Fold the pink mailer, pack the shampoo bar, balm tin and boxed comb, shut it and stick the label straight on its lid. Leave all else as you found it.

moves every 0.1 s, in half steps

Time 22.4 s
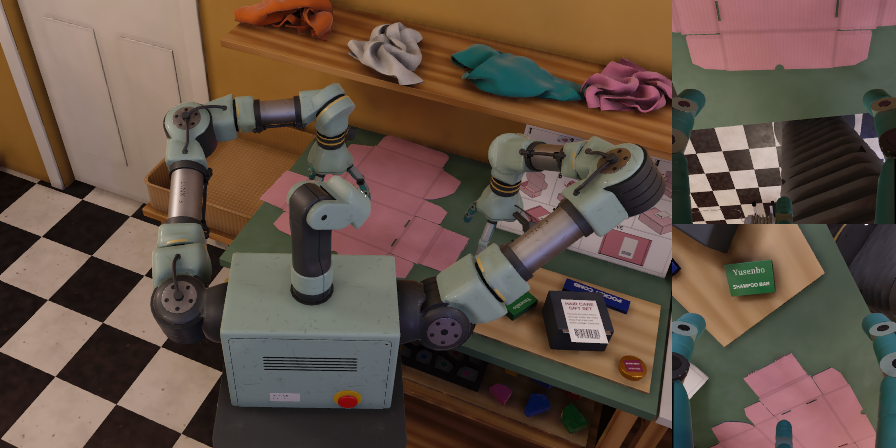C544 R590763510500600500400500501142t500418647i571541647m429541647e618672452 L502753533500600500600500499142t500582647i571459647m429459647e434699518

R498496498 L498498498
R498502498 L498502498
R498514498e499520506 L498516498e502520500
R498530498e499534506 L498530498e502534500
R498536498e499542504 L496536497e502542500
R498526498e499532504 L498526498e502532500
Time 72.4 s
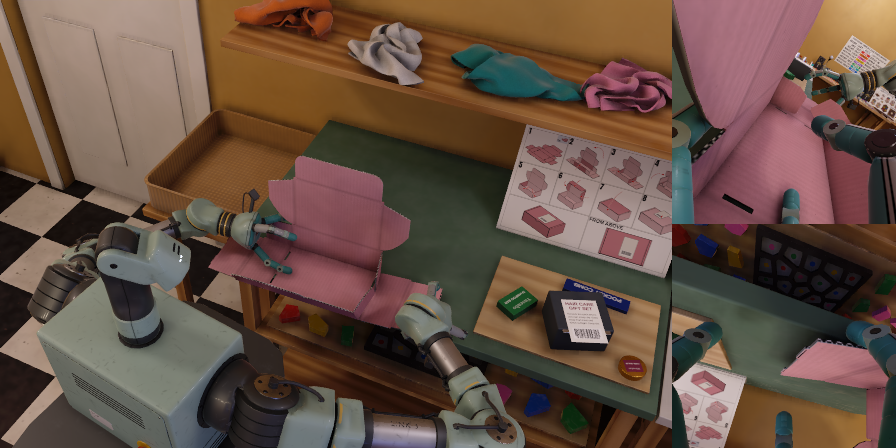C544 R562799487527575560417487554119t500433646i560533646m442534647e567754384 L480793537597508475494413450093t500536647i553484646m434471648e365787514

R483428538510496526500i499500500
R460420544511492528500i498501500
R438422540512490524500i497502500
R429434536511492518500i497503500
R426466529508492512500i497504500
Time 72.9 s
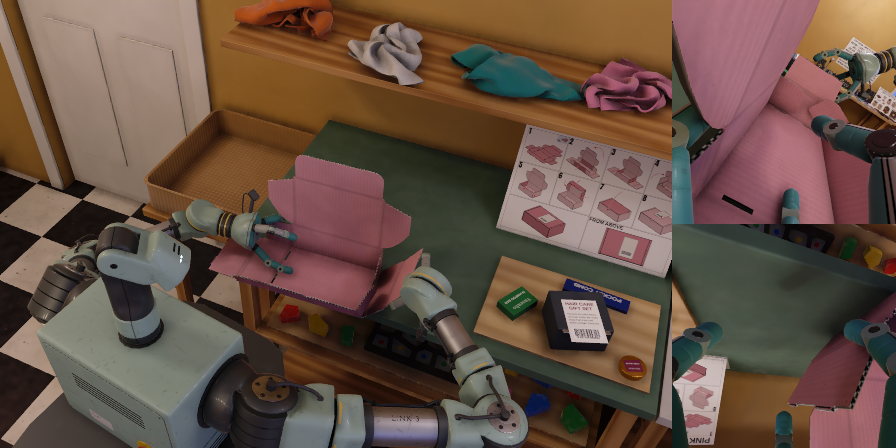C544 R554786494512574566417470548118t500433646i559531646m442534647e568749388 L480793537597507476494413450094t500536647i554483646m434471648e364788513

R426502529506490509500i497504500
R431528534505474509500
R438534542502452511500i499503500
R450526530500440512500
R459516501497438516500
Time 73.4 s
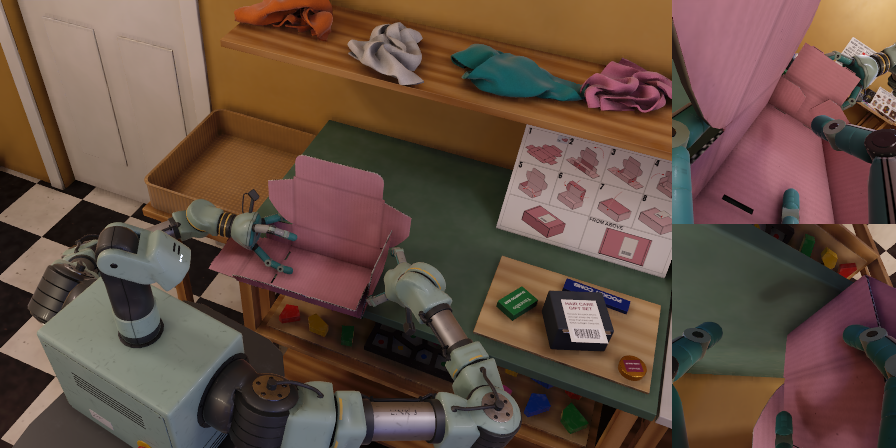C544 R539789501487573567410462523117t500433646i555533647m442534647e567752394 L480793537597507476494413450094t500536647i554483646m434471648e364788513

R461508467495450515500i502503500
R462502440498468512500i503503500
R460498428499482508500i504503500
R461498422499490506500i502499500
R461500436499506506500
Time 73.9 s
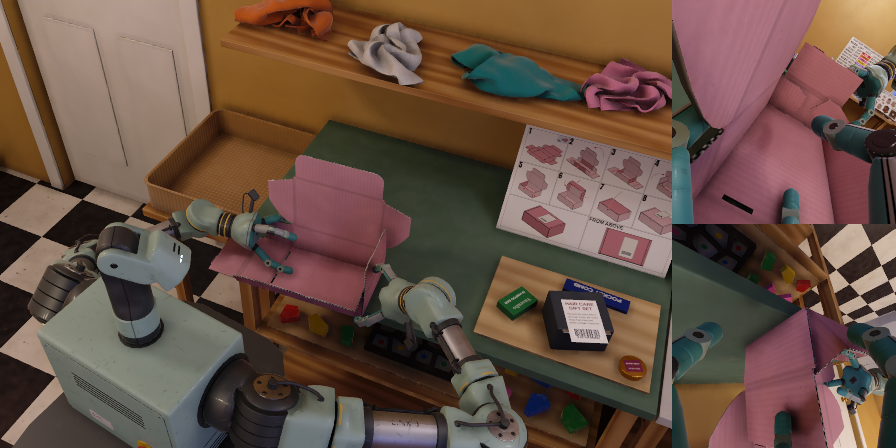C544 R531790488469572562410456506119t500433646i558535647m441533647e568752386 L480793537597507476494414450094t500536647i554483646m434471648e364788513

R458504464499530508500i500498500
R457504490497550508500m501502500
R468500521495542503500
R483494548491518496500
R500492569485496491500
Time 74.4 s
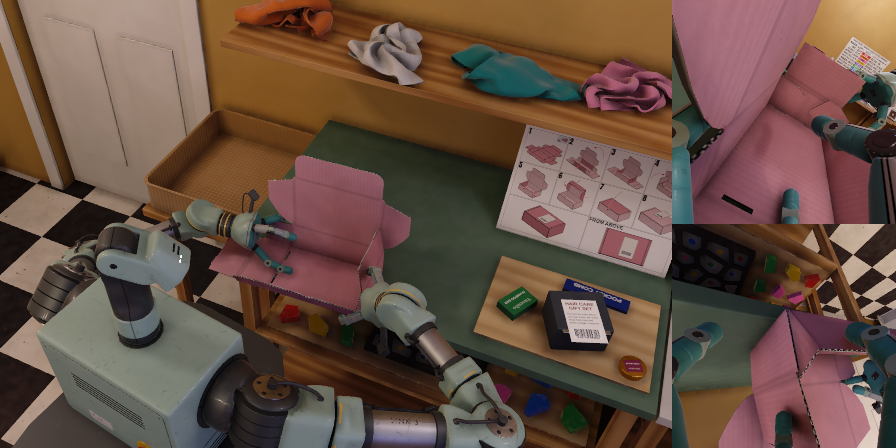C544 R525790489481574565415455527118t500433646i558534647m442533647e568753387 L480793537597507476494414450094t500536647i554483646m434471648e365788513

R505494576482482489500
R500496571476476484500
R491498559469472478500m501503500
R487500540471476479500i499500500
R490500523
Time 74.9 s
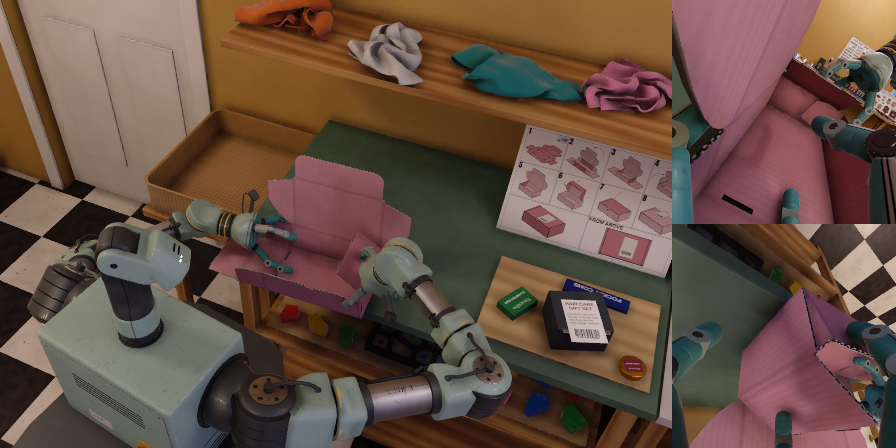C544 R525790501482585550407468521119t500433646i559533647m442533646e566747409 L480793537597507476494413450094t500536647i554483646m434471648e364788513

Rm500503500
Ri498500500
hold
hold
R501502516486492489500i498500500
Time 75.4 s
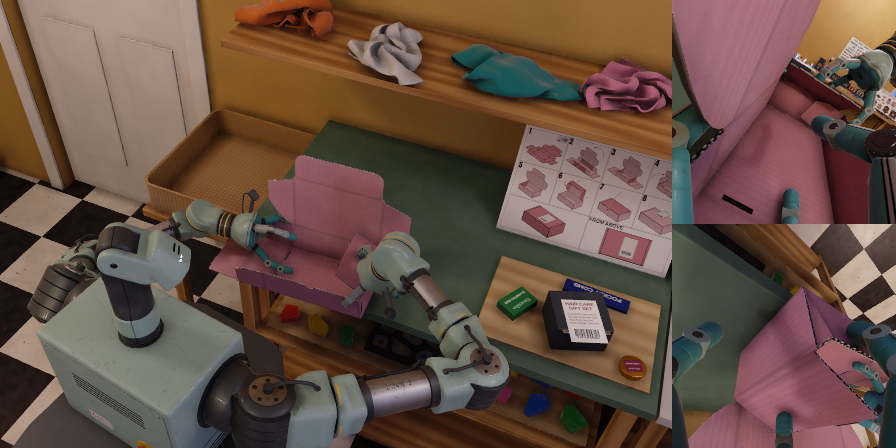C544 R524790502483587546406472519119t500433646i559534646m442534646e565746412 L480793537597507476494414450094t500536647i554483646m434471648e364788513

R501504531473484481500
R500510535460482475500i497500500
R499516526454486476500
R499518518450490475500i496499501m501500501
R500520512452492475500i496498501m501499501
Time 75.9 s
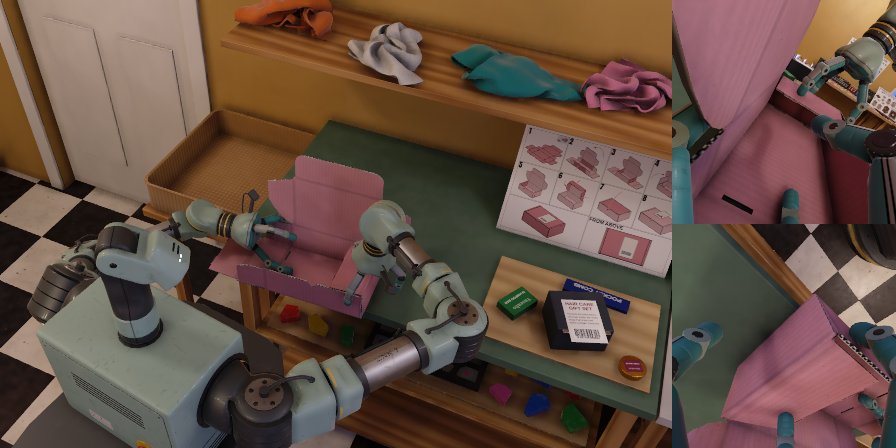C544 R524793506495598517401492514121t500433646i560536646m442536647e558738430 L480793537597507476494414450094t500536647i554483646m434471648e364788513

R509528506458494482500i496497501
R521536498469498490500m501498500
R522540492481500493500i495496501
R518538491490500490500i495496502m501497500
R512540492495500485500i495496502
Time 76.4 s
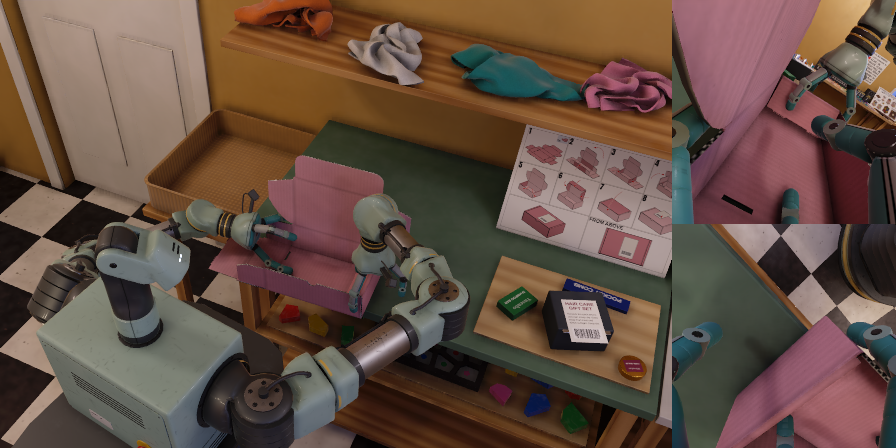C544 R527800505503600500401503513120t500433646i559534646m441536646e552736440 L480793537597507476494414450094t500536647i554483646m434471648e364788513

R509540494495500481500m502496501
R512530490497500483500i496497501
R518514489496500487500
R526506488497502491500m503497501
R531502487499502494500m504497501
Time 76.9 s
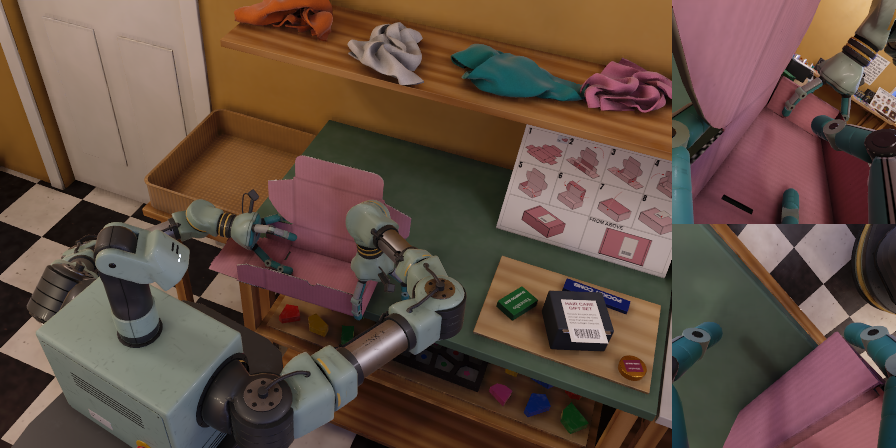C544 R529803504512599499402512513120t500433646i557533647m439537646e551737441 L480793537597507476494414450094t500536647i554483646m434471648e365788513

R531500487499502494500
R526496488m506491502
R524492490499502496500i499499501m508489503
R524490490m510487503
R524488488499502496500i501500500m511485503
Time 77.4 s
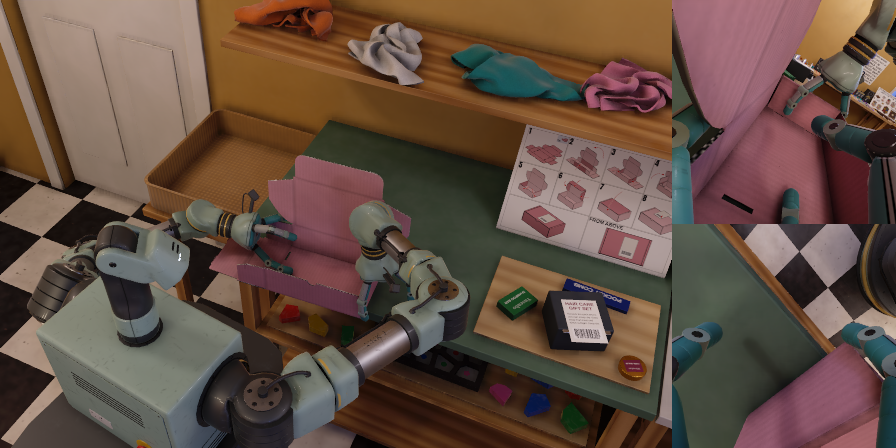C544 R532802502514599498402514512123t500433646i556532648m438545644e552736439 L481793537597507476494413450093t500536647i554483646m434471649e365788513

R524488488i501500500m512481504
R522490492i501501499m513479503
R519494493m514476503
Ri501501499m515474503
Rm515473503
